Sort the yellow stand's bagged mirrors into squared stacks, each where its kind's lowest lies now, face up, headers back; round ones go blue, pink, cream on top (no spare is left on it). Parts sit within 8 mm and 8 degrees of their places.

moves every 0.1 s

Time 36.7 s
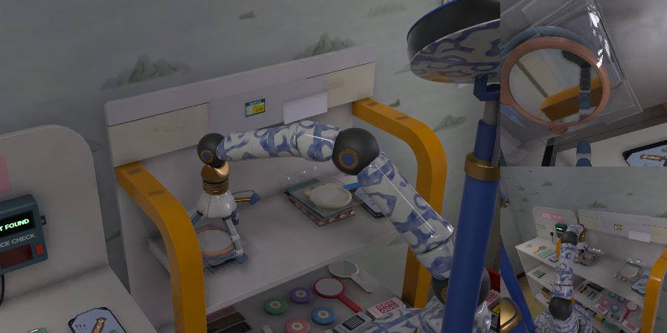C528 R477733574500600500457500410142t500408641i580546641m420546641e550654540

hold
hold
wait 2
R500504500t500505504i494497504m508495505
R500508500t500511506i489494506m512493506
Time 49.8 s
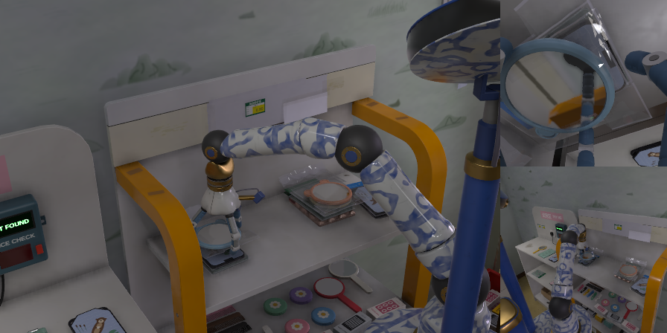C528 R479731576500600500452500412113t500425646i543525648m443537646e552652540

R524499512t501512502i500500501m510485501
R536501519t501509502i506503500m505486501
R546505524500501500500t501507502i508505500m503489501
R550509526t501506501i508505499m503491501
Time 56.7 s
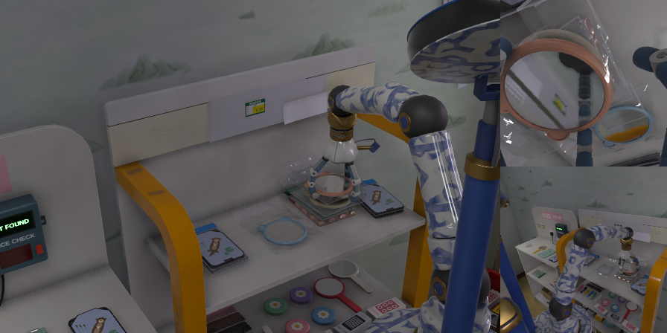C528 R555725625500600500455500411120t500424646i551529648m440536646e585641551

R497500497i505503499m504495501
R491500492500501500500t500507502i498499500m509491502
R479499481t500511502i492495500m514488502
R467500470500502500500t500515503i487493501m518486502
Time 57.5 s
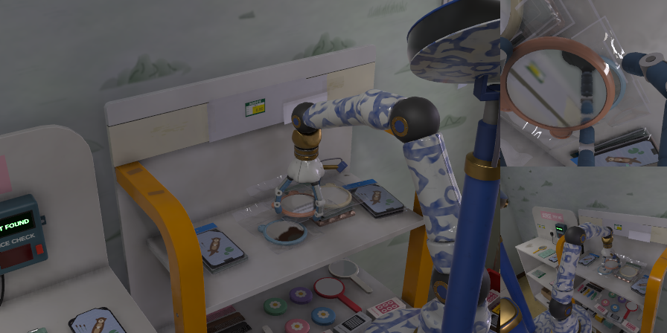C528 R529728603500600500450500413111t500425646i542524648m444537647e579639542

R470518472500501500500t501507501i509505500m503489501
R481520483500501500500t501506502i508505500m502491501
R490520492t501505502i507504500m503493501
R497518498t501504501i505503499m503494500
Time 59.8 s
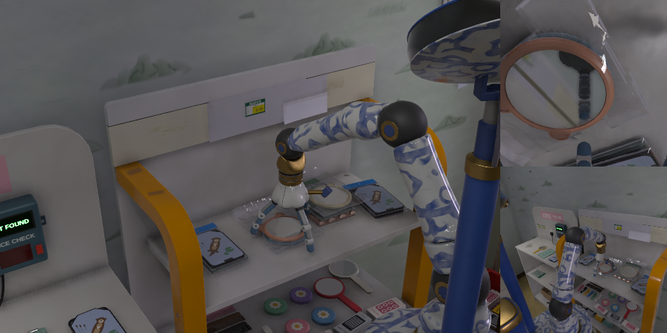C528 R522740596500600500449500414142t500404638i577545642m420547640e573641543

Rt500502502m500499501
Rt500504503
Rm501499501
hold
R500497500
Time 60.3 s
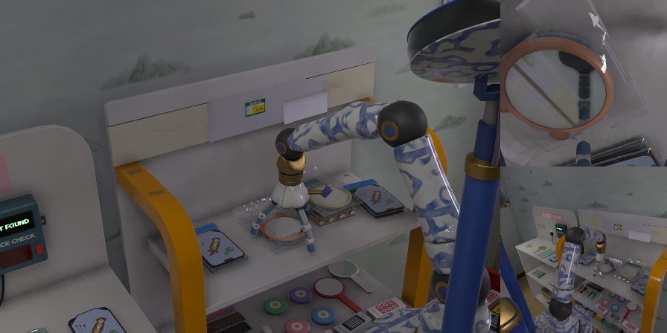C528 R522740596500600500449500414142t500408640i579546641m420546641e573641543

R500492500
R501484500
R503477501
R509476508
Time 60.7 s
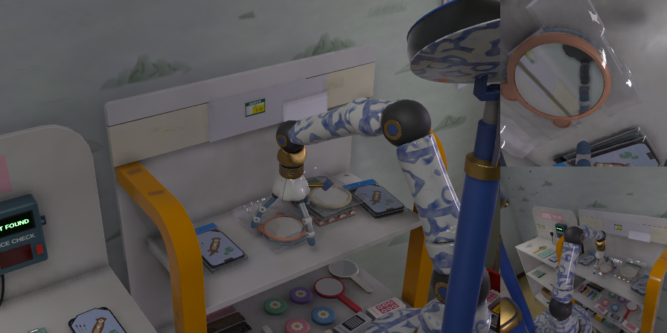C528 R522734597500600500449500414142t500408641i579546641m420546641e575640542

R518479517
R529488527500499500500
R538495535
R543499539500499500500
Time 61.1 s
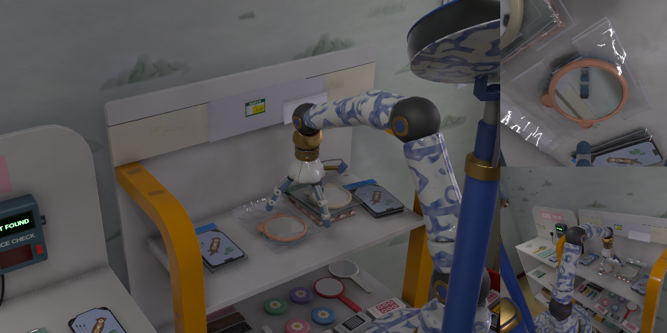C528 R534728607500600500450500413142t500408641i579546641m420546641e580639544

R543500539
R539500536500499499500
R535500533
R524505522e502505510
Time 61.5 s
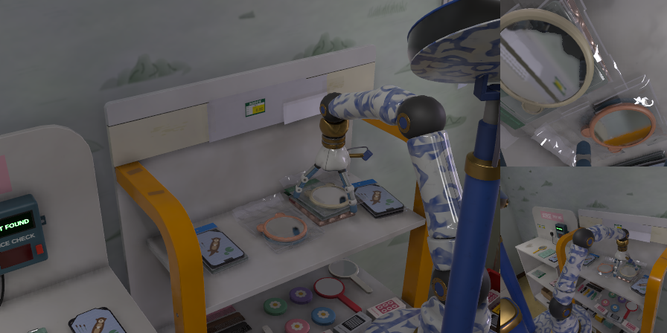C528 R552728623500600499451499413142t500408641i579546641m420546641e585641551

R513509511
R504510504
R501510502
hold
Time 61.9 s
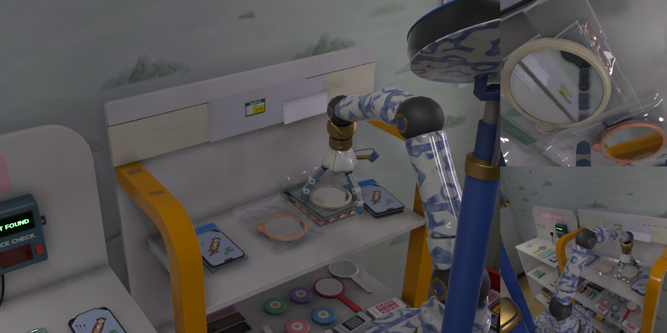C528 R555732626500600500451500413142t500408641i579546641m420546641e584643553

hold
R500500499
hold
R500501500500499500500t500502501i498499501m503498502
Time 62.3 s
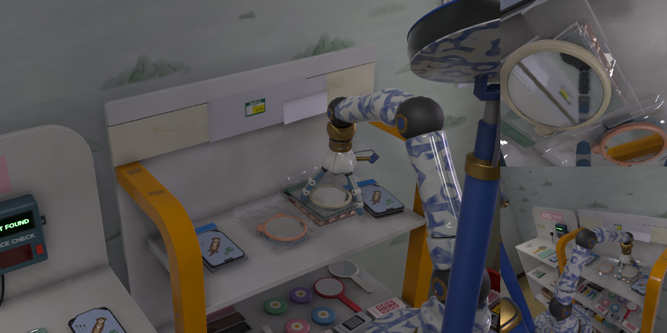C528 R555733625500600500451500413142t500408641i579546641m420546641e584643553

R500504499t500508505i494496505m508496505
R500506498500499500500t500511506i491494506m511494506
R499504498t500510505i490494505m510494504
Rt500508502i489494502m509495502
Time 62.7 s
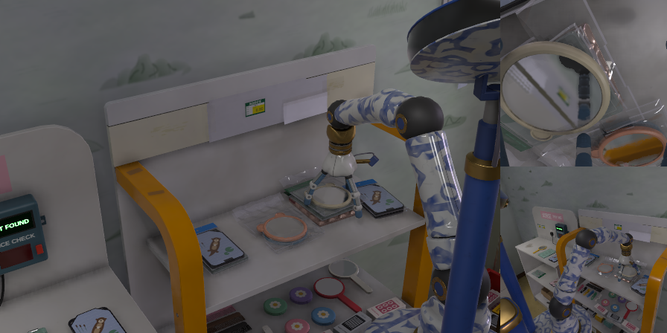C528 R555734625500600500452500412142t500417646i573542645m429541646e584643553

R500500500t500505500i490495500m509494500
Rt500504500i490494500m510494500
Rt500505500i496497500m504498500
Rt500498500i495497500m498501500
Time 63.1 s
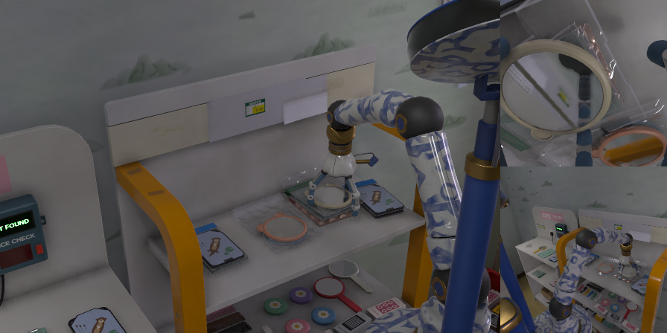C528 R555735625500600500452500412128t500423646i559534647m439536646e584643553

Rt500503501i495497501m506495501
Rt500507503i490494502m513490503
R500498500t500513503i486492502m518489502
R500497500t500513503
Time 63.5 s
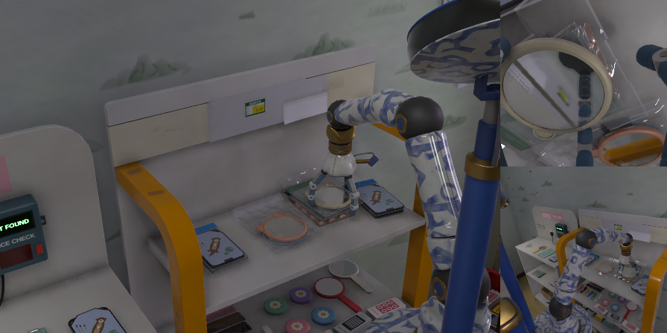C528 R555734625500600500452500412119t500423647i550529648m443537647e584643553

R500493500t500517502i490494500m515486501
R500489500i494497499m512483501
R501486500t500514502m511482501
R501485500t500511502i502502500m508483501
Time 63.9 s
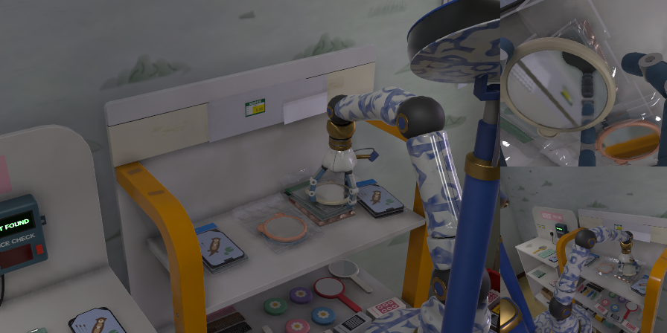C528 R555731625500600500452500412110t500426647i541523648m445539647e585642552

R500489499t501508501i507504500m504485501
Rt501506501i509505500m503488501
Rt501506501i508505499m503491500
Rt501505501i507504499m503493500
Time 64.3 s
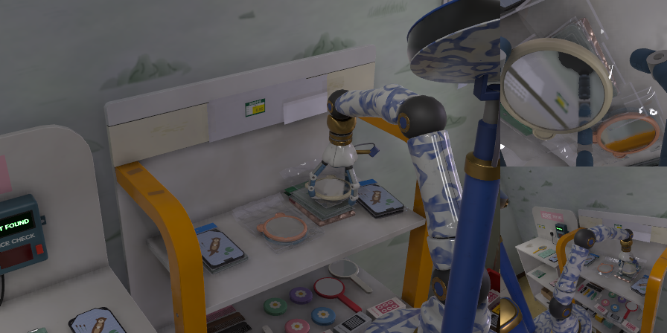C528 R555728625500600500452500412118t500424646i548528648m441536646e585642551

Rt500504501i506503499m503494501
R497500497t500505501i503501500m505493501
R491500492t500509502i497498500m510491502
R479499481t500513503i490494501m515488502
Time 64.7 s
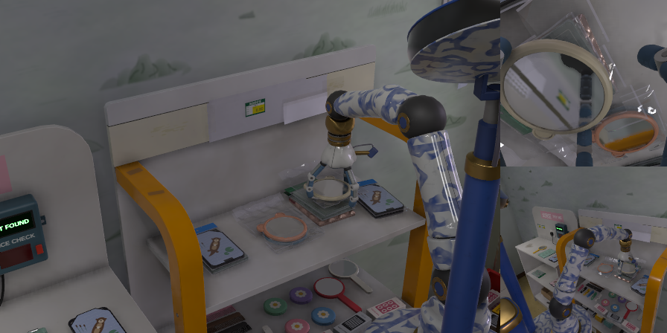C528 R553728623500600500452500412122t500424646i552530647m440536646e584641551

R468500471500501501500t500515503i488493500m518485502
R461502464
R456505460t501513502i496498500m514483501
R456510460500501500500t501510502i503502500m508485501
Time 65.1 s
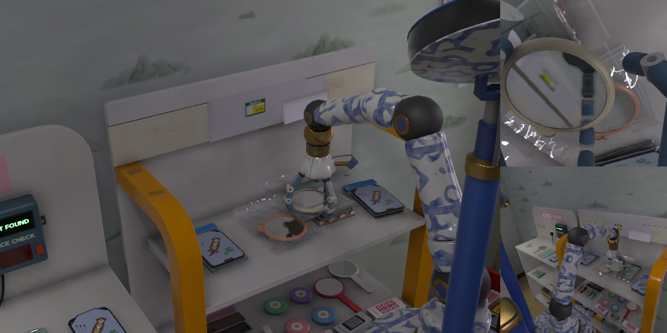C528 R536729609500600500452500413111t500425646i541524647m444538646e580639544

R460513463t501508501i507504500m504487501
R470515473t501506501i509505500m503490501
R481515483t501505501i508504500m503492501
R491512492i506503500m504493501
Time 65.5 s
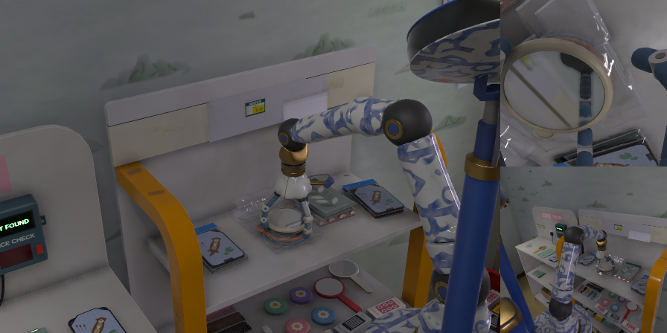C528 R522735597500600500451500413119t500424646i550529648m441536646e575640542

R498508497500500501500t500504501i504503499m503494501
R500504500t501508502i499500500m507492501
Rt501512503i493496501m512489502
R500500500t501516503i488493500m517486501
